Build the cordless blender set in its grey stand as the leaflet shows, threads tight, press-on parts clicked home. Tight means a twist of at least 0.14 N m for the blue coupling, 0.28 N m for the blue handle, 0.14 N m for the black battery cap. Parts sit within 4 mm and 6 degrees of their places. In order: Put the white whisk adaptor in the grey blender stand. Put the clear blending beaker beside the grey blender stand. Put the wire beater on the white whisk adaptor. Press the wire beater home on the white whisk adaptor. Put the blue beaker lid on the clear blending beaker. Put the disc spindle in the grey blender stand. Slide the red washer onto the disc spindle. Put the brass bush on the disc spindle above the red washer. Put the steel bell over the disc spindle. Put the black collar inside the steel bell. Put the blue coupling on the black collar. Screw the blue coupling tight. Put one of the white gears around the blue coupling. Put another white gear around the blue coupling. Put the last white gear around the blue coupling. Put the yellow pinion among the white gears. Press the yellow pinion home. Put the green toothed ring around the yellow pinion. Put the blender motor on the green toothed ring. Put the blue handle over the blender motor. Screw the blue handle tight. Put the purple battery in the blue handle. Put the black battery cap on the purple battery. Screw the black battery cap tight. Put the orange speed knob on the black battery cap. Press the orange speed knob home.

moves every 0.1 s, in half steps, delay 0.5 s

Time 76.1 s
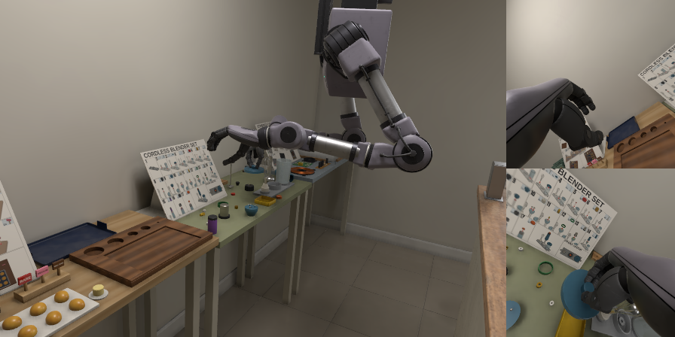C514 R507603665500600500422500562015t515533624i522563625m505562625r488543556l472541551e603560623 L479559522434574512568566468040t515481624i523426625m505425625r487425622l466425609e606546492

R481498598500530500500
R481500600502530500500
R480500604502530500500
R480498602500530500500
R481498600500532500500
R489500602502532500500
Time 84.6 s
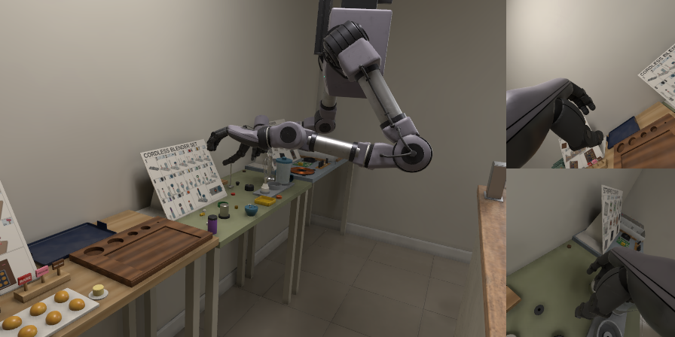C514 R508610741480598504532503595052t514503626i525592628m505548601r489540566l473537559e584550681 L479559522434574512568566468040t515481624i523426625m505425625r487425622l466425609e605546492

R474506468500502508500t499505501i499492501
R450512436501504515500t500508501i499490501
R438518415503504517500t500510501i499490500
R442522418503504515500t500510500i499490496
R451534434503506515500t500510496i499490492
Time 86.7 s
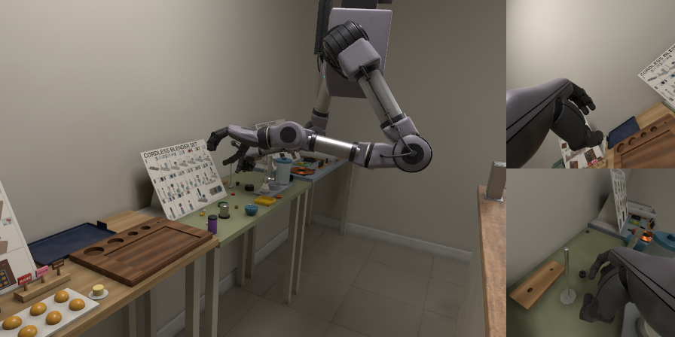C514 R488627718461592508537507593015t516525609i523566610m505543574r489540566l473537559e570561657 L479559522434574512568566468040t515481624i523426625m505425625r487425622l466425609e605546492

R480502508
hold
R500500500
Rt500501500i500498500
Rt500505500i500495500
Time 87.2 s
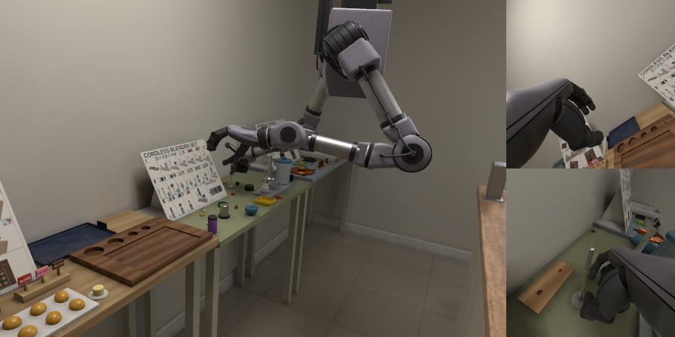C514 R480631721462592508537507593013t516527608i523566609m505543574r489540566l473537559e560559658 L479559522434574511568566468040t515481624i523426625m505425625r487425622l466425609e606546492

hold
Ri500495500
Rt500502500i500495500
Rt500502500i500495500
Rt500502500i500495500
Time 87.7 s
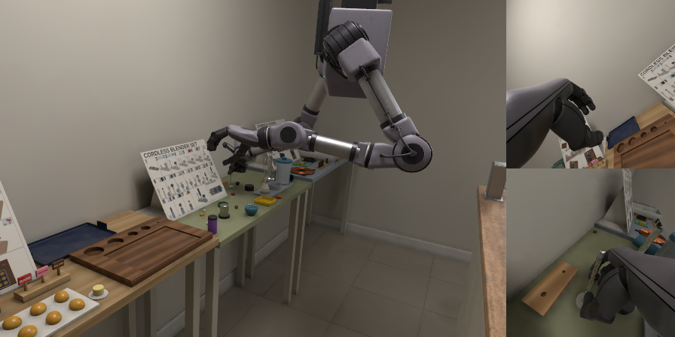C514 R479631722462592508537507593012t516528608i522565609m505543574r489540566l473537559e556558658 L479559522434574512568566468040t515481624i523426625m505425625r487425622l466425609e605546492

Rt500503500i500495500
Rt500504500i500495500
Rt500504500i500496500
Rt500501499i500498499
Rt501506496i500494495m500500498r500500498l500500498
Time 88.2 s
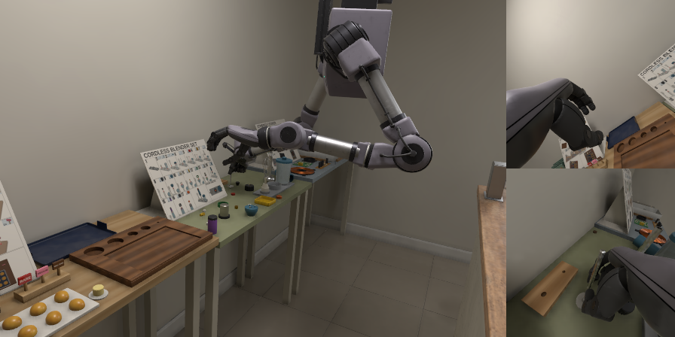C514 R479631722462592508537507593002t516533608i522556610m505543574r489540566l473537559e556558658 L479559522434574512568566468040t515481624i523426625m505425625r487425622l466425609e605546492

Rt501511493i499490492m500500497r500500497
Rt502512493i499489492m500500497r500500497l500500497
Rt502513494i499488492m500500497r500500497
Rm500500497r500500497l500500498
Rm500500497r500500497l500500498
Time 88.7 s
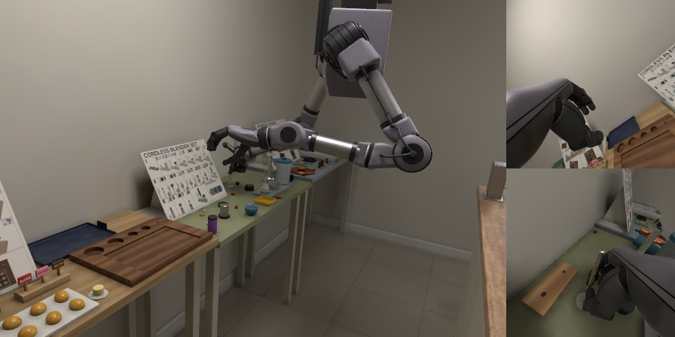C514 R479631722462592508537507593000t516535609i521552610m505543574r489540566l473537559e556558658 L479559522434574512568566468040t515481624i523426625m505425625r487425622l466425609e605546492

Rm500500497r500500497l500500498
hold
R502496500m500500497r500501497l500501498
R511472506500504500500
R523450515500508500500m500500497l500501498
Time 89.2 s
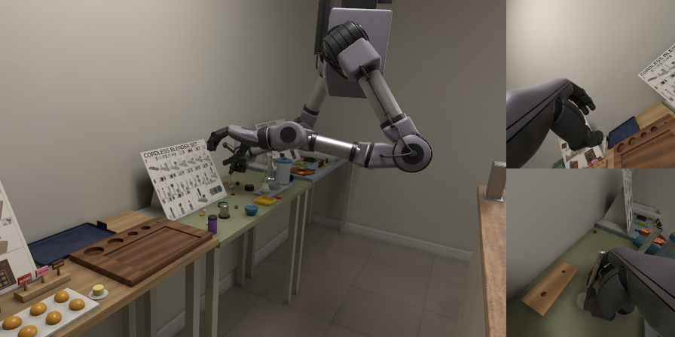C514 R479631722462592508537507593000t515537608i521551609m505544569r489540561l473537556e556558658 L479559522434574512568566468040t515481624i523426625m505425625r487425622l466425609e605546492

R550450535500514500500t503512494m500501498r500502499
R575466551500518500500
R592482558500518500500m500501499l500501499
R595490551500518502500
R600494531500518502500
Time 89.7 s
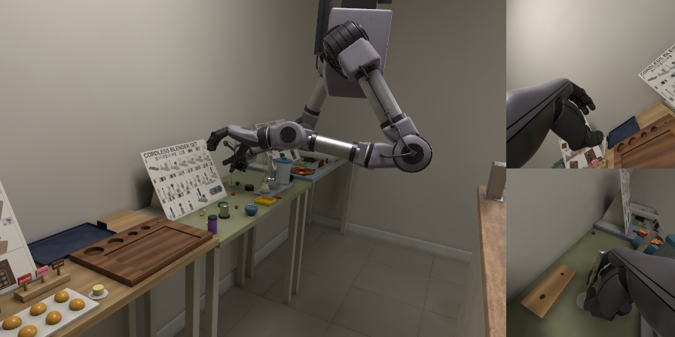C514 R480627722462592509539507592000t515537608i521551609m505544565r488541557l473538553e557558658 L479559522434574512568566468040t515481624i523426625m505425625r487425622l466425609e605546492

R605494508500518500500
R608496484500520500500
R599496466500520500500
R593498456500518500500
R585504455500516500500
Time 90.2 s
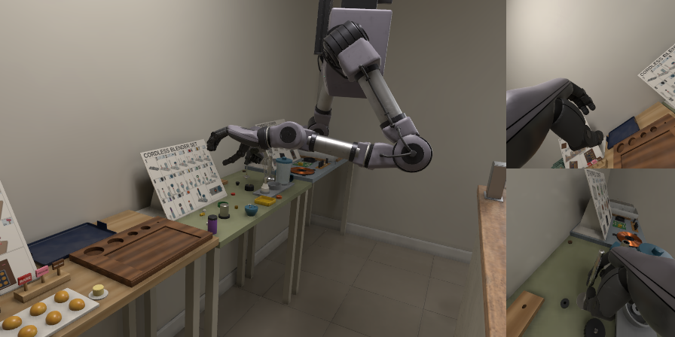C514 R502620735463591515553507585000t515537608i521551609m505545563r488543556l472539551e575557668 L479559522434574512568566468040t515481624i523426625m505425625r487425622l466425609e605546492

R565516465498512500500
R538524477498506500500
R517518489
R505506497500502500500
hold
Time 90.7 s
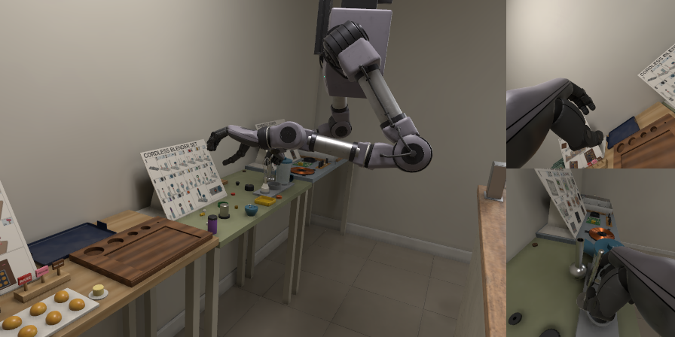C514 R528619729465591522566507575000t515537608i521551609m505545563r488543556l472539551e600553671 L479559522434574512568566468040t515481624i523426625m505425625r487425622l466425609e605546492

hold
hold
R500504500
R500506500
R500508500
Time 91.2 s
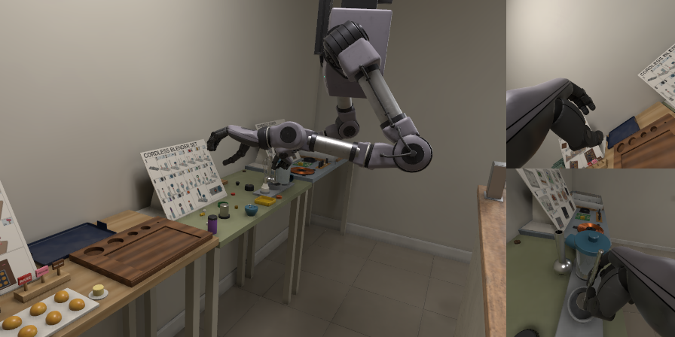C514 R536623724466591523570508571000t515537608i521551609m505545563r488543556l472539551e607552668 L479559522434574512568566468040t515481624i523426625m505425625r487425622l466425609e605546492

R502508500
R500506500
R500504500
hold
R500504500
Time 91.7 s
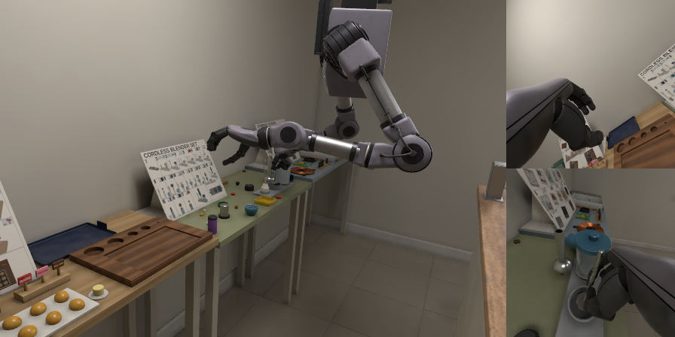C514 R536623724466591523570508571000t515537608i521551609m505545563r488543556l472539551e607553667 L479559522434574512568566468040t515481624i523426625m505425625r487425622l466425609e605546492

R500504500
R500504500
R500504500
R500506500
R500508500
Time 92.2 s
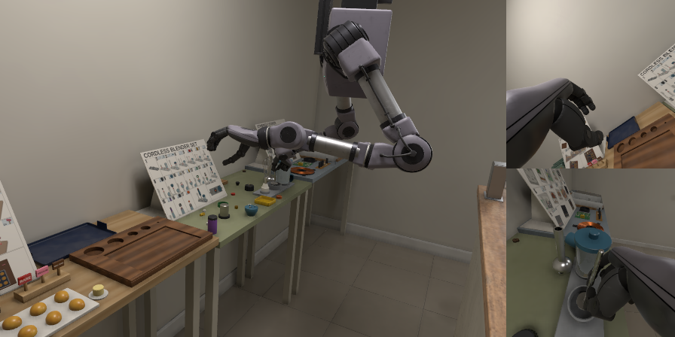C514 R536625724467591523570508571000t515537608i521551609m505545563r488543556l472539551e606553667 L479559522434574512568566468040t515481624i523426625m505425625r487425622l466425609e605546492

R500508500
R500506500
R500504500
R500502500t504513493l500501500
hold
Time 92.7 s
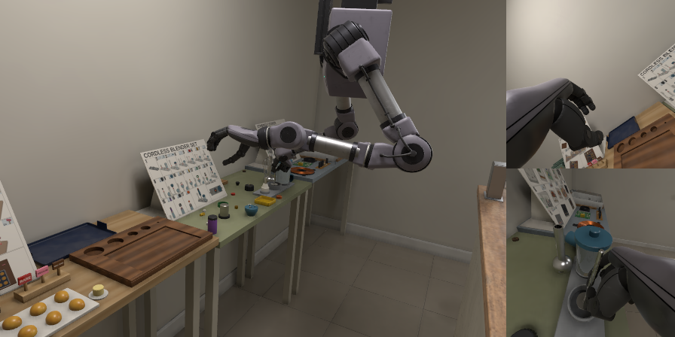C514 R536626724466591523570508571000t515537608i521551609m505545563r488543556l472539551e605554666 L479559522434574512568566468040t515481624i523426625m505425625r487425622l466425609e605546492

hold
Rt502507497i500493496
Rt499500500i500499500l500499500
Rt500499500i500501500
Rt500499500
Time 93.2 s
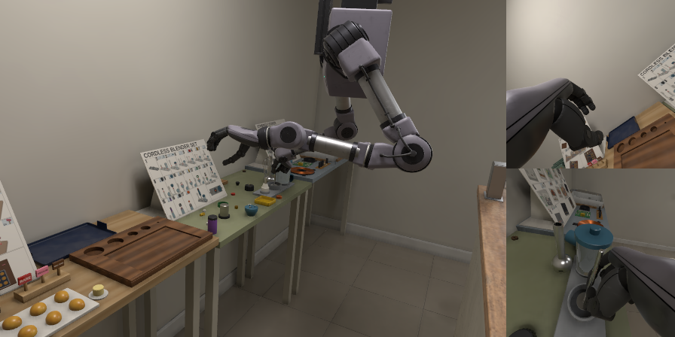C514 R536628724467591523570508571000t515537608i521551609m505545563r488543556l472540551e605554665 L479559522434574512568566468040t515481624i523426625m505425625r487425622l466425609e605546492

Rt501499500i500501500
Rt500499500i500501500
Rt500496500i500504500
hold
Rt500498500i500505500m500499503r500499503l500499502
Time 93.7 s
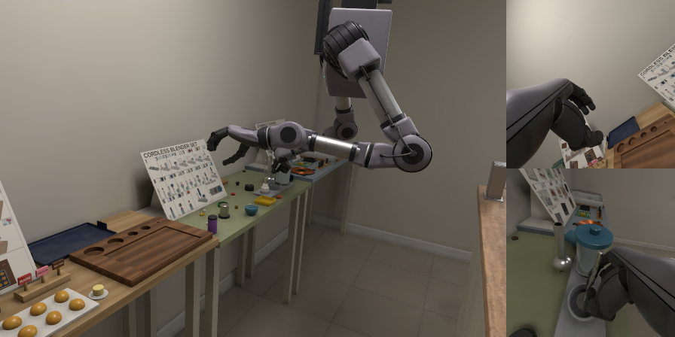C514 R536628724466591523570508571000t515535608i521552610m505545563r488543556l472540551e605554665 L479559522434574512568566468040t515481624i523426625m505425625r487425622l466425609e605546492

Rt500501500m500499506r500499505l500499504
R503484497500498500500t501502500m500500506r500499505l500499506
R508454491m500500506r500499505l500499505
R514422491500492500500t500498500i500503500m500500505r500499505l500499504
R514400493500482500500t500494500i501507500m500499504r500499504
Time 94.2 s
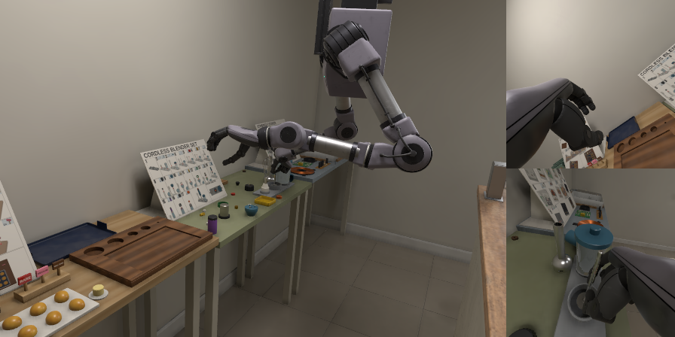C514 R536628724466591523570508571004t515532608i522556610m505545563r488543556l472539551e605554665 L479559522434574512568566468040t515481624i523426625m505425625r487425622l466425609e605546492

R510390492500474498500t500490501i501509500
R502388490500472498500t500491500i501508500l500500501
R481398482500472498500t500495500m500500501
R449416469498472498500
R421444459498472500500
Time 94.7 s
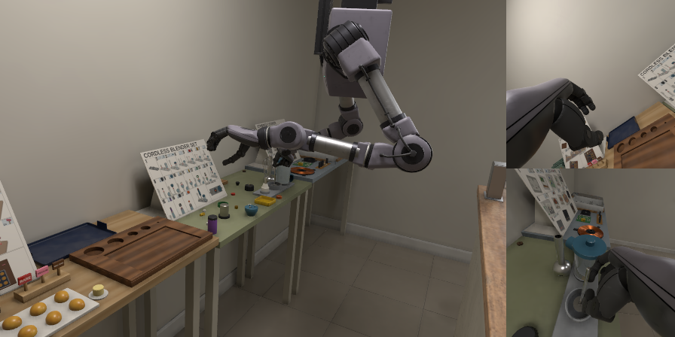C514 R538616723465591522567508574006t515532608i522561610m505544572r489541564l473537558e611550669 L479559522434574512568566468040t515481624i523426625m505425625r487425622l466425609e605546492

R405468455500472500500
R401486456500472498500
R397496456500472500500
R397504458502474500500
R400512458502474500500
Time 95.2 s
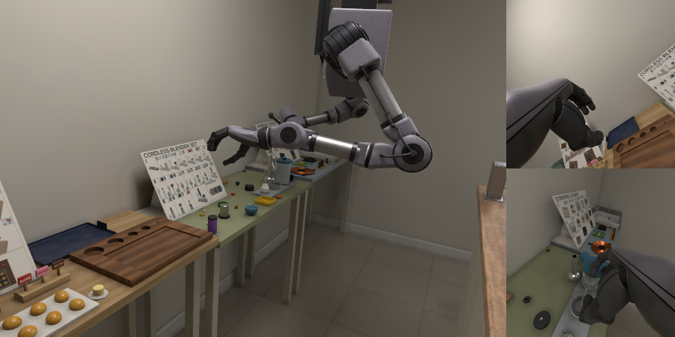C514 R529589716462592511544507590019t515523609i523570610m505543574r489540566l473537560e618535686 L479559522434574512568566468040t515481624i523426625m505425625r487425622l466425609e605546492

R410534460502472500500
R427564470502472500500
R453590482502472500500
R473604490502472500500
R488610498500474500500
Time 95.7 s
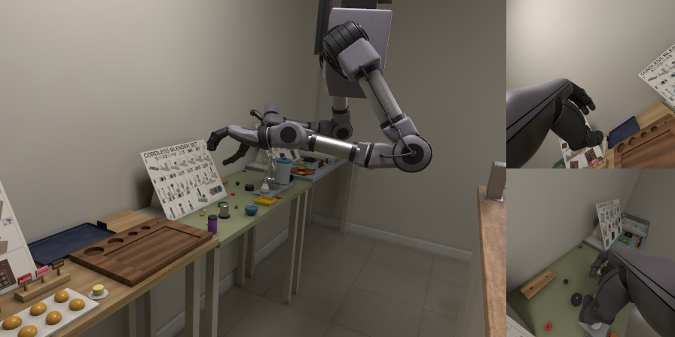C514 R505588705461592503523506597020t515523609i523570610m505543574r489540566l473537560e600555666 L479559522434574511568566468040t515481624i523426625m505425625r487425622l466425609e606546492

R498614500500474500500
R502610502500474502500
R503606503500476502500
R503594503502480500500
R502576502502486500500
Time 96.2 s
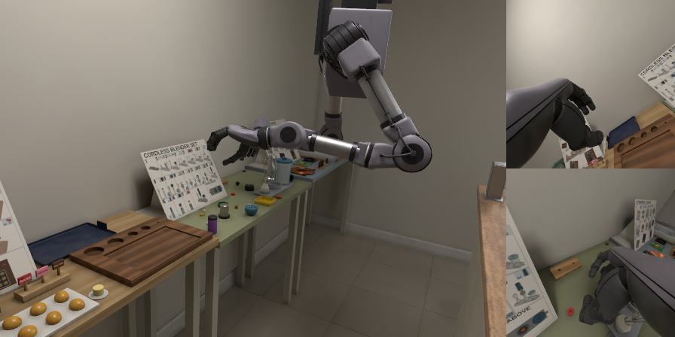C514 R490609699463593494496505600020t515523609i523570610m505543574r489540566l473537560e587562652 L479559522434574511568566468040t515481624i523426625m505425625r487425622l466425609e606546492

R503550503500492500500
R503524503
R503506503
hold
hold
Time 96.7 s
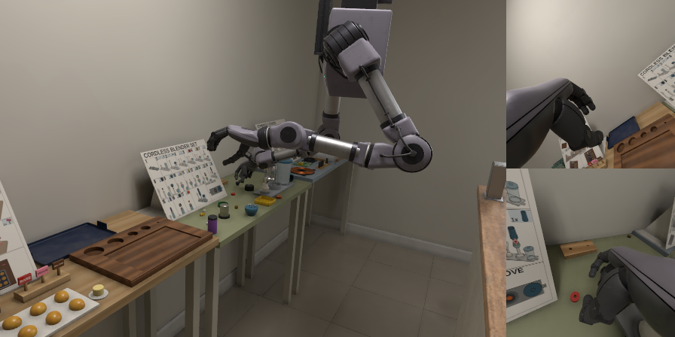C514 R489635698465593487475504597020t515523609i523570610m505543574r489540566l473537560e584562652 L479559522434574511568566468040t515481624i523426625m505425625r487425622l466425609e605546492

hold
R486514497
R473528494
R467536491
R477540493
R489538496
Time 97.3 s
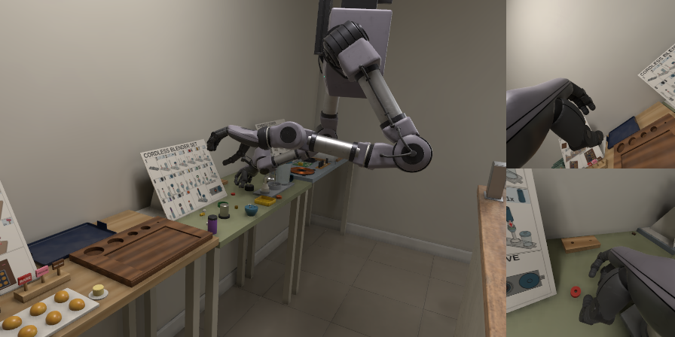C514 R489640698465593486473504596020t515523609i523570610m505543574r489540566l473537560e581562652 L479559522434574512568566468040t515481624i523426625m505425625r487425622l466425609e605546492

R496528499
R500516500
hold
R502502500
Rt500502500i500498500
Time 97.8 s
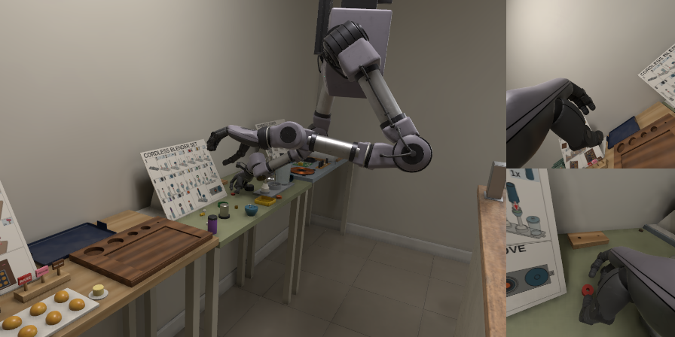C514 R483648697465593486473505596020t515523609i523570610m505543574r489540566l473537560e571562650 L479559522434574511568566468040t515481624i523426625m505425625r487425622l466425609e606546492

Rt500505500i500495500
hold
Ri500495500
Ri500495500
Ri500495500
Rt500502500i500495500
Rt499503500i499495500
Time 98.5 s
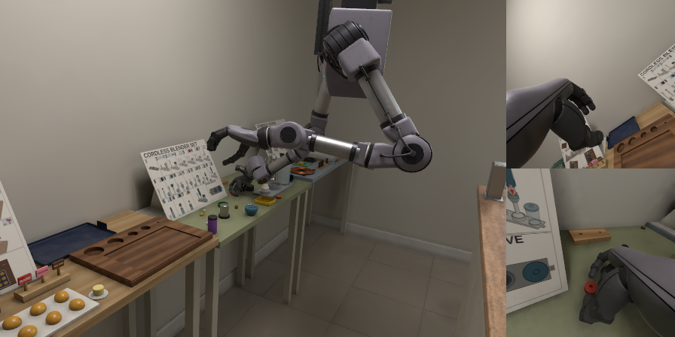C514 R483651697465593486473504596016t516525608i523568609m505543574r489540566l473537560e568562651 L479559522434574512568566468040t515481624i523426625m505425625r487425622l466425609e605546492

Rt500501500i500499499m500500499
Rt500503499i500497498m500500497r500500498l500500498
Rt501505498i500496497r500500497
Rt500504499m500500497r500500497l500500497
Rt500505499i500495498m500500497r500500497
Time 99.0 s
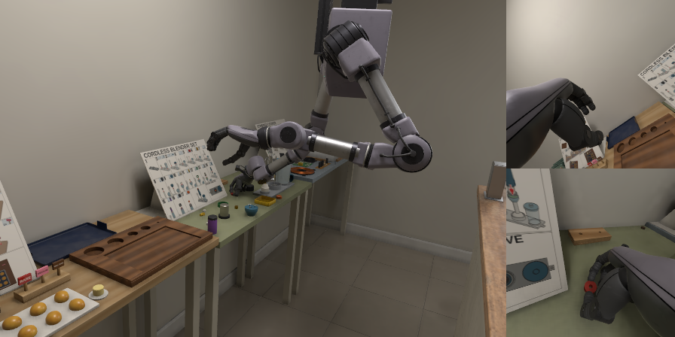C514 R483651697465593486473504596009t516528608i522561610m505543574r489540566l473537560e568562651 L479559522434574512568566468040t515481624i523426625m505425625r487425622l466425609e605546492

Rt500503500i500497499m500500497r500500497l500500498
Rt500502500m500500497r500500497l500500498
R500496498500498500500t500503500r500501498l500501498
R504480491500490500500i499496498m500501498
R507462479500480500500t501503499i500497499l500501499
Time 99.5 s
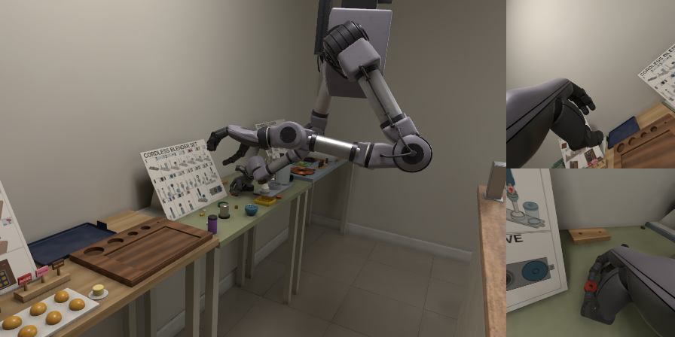C514 R483651697465593486473504596008t516529607i522560609m505543571r489540563l473537557e568562651 L479559522434574512568566468040t515481624i523426625m505425625r487425622l466425609e605546492

R508454471500470500500
R507454465500464500500m500500501r500500501
R508458463500462500500
R510458461500460500500t501504499i500496498m500499500r500500499
R512458464500460500500i500495498m500500498l500501499
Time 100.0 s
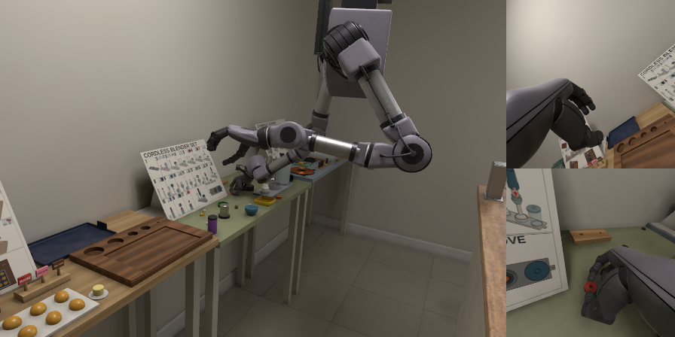C514 R483649696466593485470505595008t515529608i522560609m505544567r488541559l473538554e570562650 L479559522434574512568566468040t515481624i523426625m505425625r487425622l466425609e605546492

R511458466500462500500t501505499r500501498
R513456468498462500500t501506498i500494497m500501498r500501498l500501498
R516456471498462500500m500501498r500501498
R523454478498462500500
R528454485500460500500
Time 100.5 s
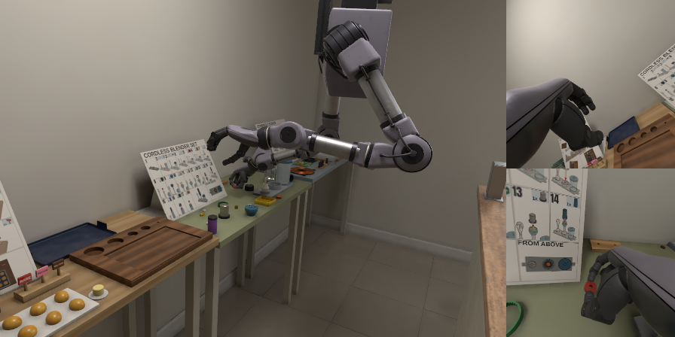C514 R486638687472593475442504581008t515529608i522560610m505544567r488541560l473539554e584563650 L479559522434574512568566468040t515481624i523426625m505425625r487425622l466425609e605546492

R530454492500460500500
R531454496498462500500
R533454501498462500500
R536456504498460500500
R537456508498460498500
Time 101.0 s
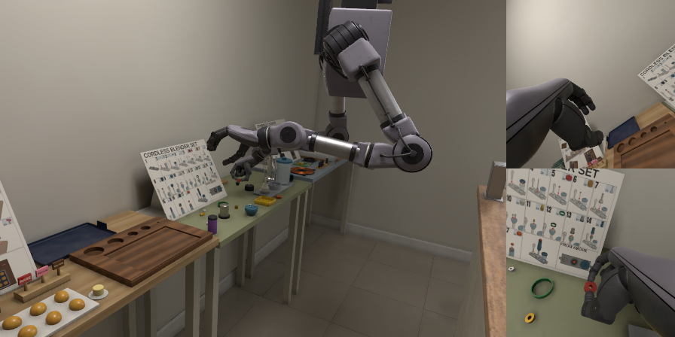C514 R491626678482593467418504556008t515529608i522559610m505545564r488543556l472540552e595560655 L479559522434574512568566468040t515481624i523426625m505425625r487425622l466425609e605546492

R537456510498462498500
R536458514498462500500
R538460514498462500500
R537460516500462500500
R534462515500466500500
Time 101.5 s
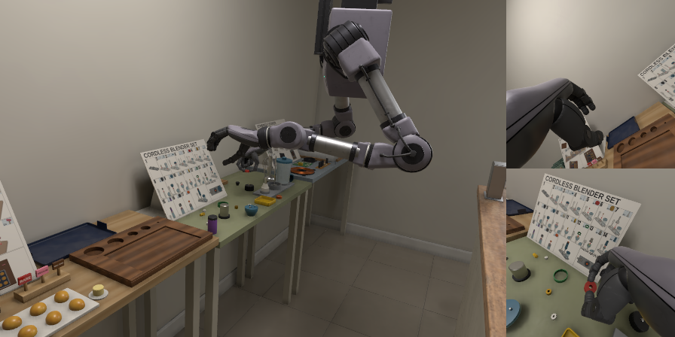C514 R500614676495593463403504524008t515529608i522559610m505545564r488543556l472540551e604551672 L479559522434574512568566468040t515481624i523426625m505425625r487425622l466425609e605546492

R520476510498478500500
R507492506
Rt502505499i500495498m500500499l500501499
Rt502503499i500497499m500499500
R499500504t501502499m500499502r500499502l500499501
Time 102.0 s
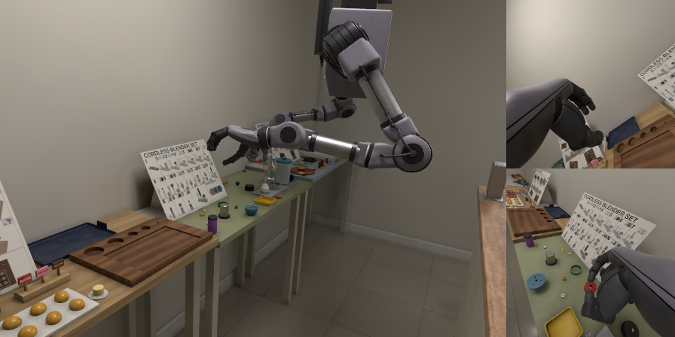C514 R510602679508593464401504488008t515529608i522559610m505545564r488543556l472540551e607531696 L479559522434574512568566468040t515481624i523426625m505425625r487425622l466425609e605546492

Rm500499503l500498503
R499500504m500500503r500499503
hold
R499500504
hold
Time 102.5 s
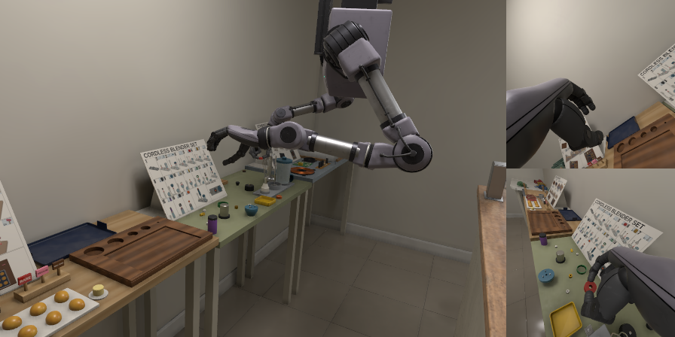C514 R513599680512592464402504478008t516529608i522560610m505545563r488543556l472541551e606523703 L479559522434574512568566468040t515481624i523426625m505425625r487425622l466425609e605546492

R500500500
hold
B504498500
B515494499
B529488498
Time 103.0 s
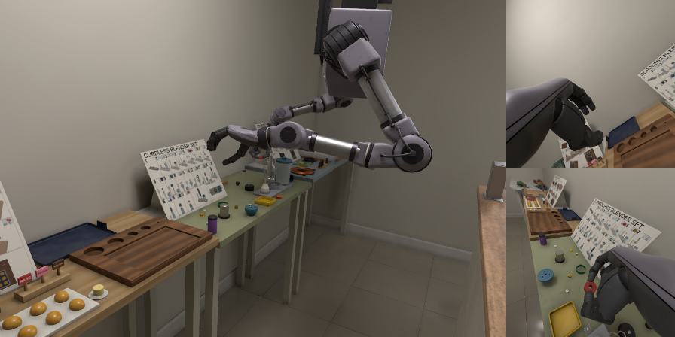C514 R513599680512592464402504479009t516528608i522559610m505544567r488541560l473539554e606522703 L479559522434574512568566468040t515481624i523426625m505425625r487425622l466425609e605546492

B542483497
B547481497
B547481497
B539484497
B526489498
B511496499
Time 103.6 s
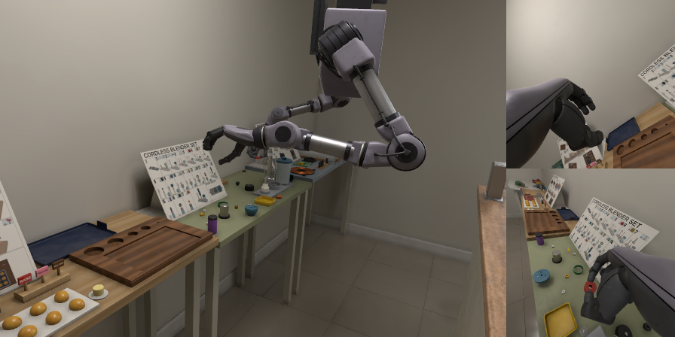C514 R506599685512592464402504479009t516528608i522559610m505544567r488541560l473539554e596522709 L471559527434574512568566468040t515481624i523426625m505425625r487425622l466425609e595546498

hold
hold
hold
hold
hold
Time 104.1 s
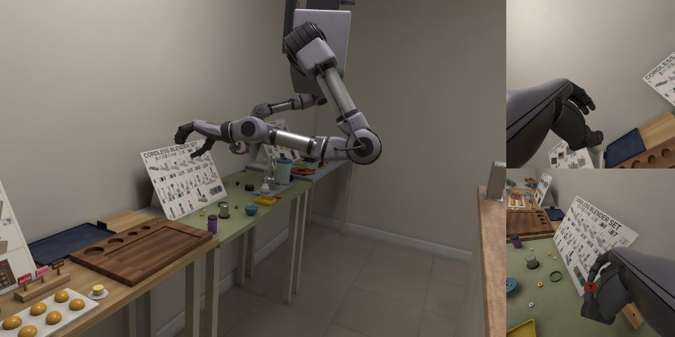C514 R487599697511592464402504480009t516528608i522559610m505544567r488541560l473539554e581522719 L451559539434574512568566467040t515481624i523426625m505425625r487425622l466425609e578546508

hold
R516500510500484500500
R533500519500468500500
R539498527500462500500t501503499m500500501l500500501
R538500524500462500500t501504499i500496498
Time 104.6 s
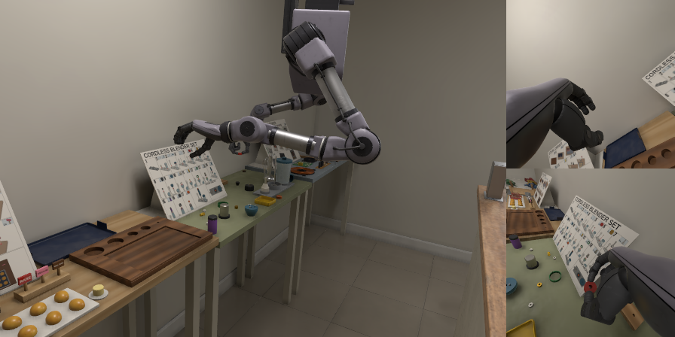C514 R489599697511592464402504480009t516528608i522559610m505544567r488541560l473539554e582522718 L452559539434574512568566467040t515481624i523426625m505425625r487425622l466425609e578546507

R538500522500462500500t501505499m500500499r500500499l500500499
R540500523500460500500i500495498m500500498r500501498l500501498
R540498523500460498500t501506498i500495497m500500497
R538498522500462498500i500494497m500500497r500501498l500501498
R538500522500462498500m500501498
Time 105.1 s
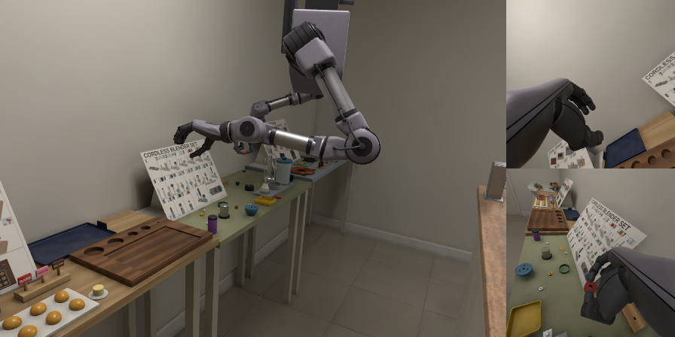C514 R496599701520593468410504456009t516528608i522559610m505544567r488541560l473539554e578514724 L452559539434574513568566467040t515481624i523426625m505425625r487425622l466425609e578546507

R540500523500460498500t501505498i500495497
R541500521500462500500t501506498r500500499
R540500523500462500500i499494497m500500499
R541500521500462498500t501505499i499495498
R541500521500460498500t501505498
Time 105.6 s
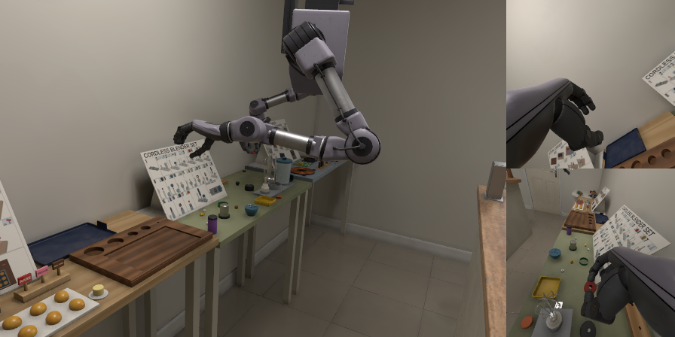C514 R506599707529593476429504430008t516529608i522559610m505544564r488543557l472540552e575512726 L452559539434574512568566467040t515481624i523426625m505425625r487425622l466425609e578546507

R541500521500462498500t501506498i499494497
R540500523500462498500
R540500523500462500500
R541500521500462500500t502505498i500495497
R541502521500462498500
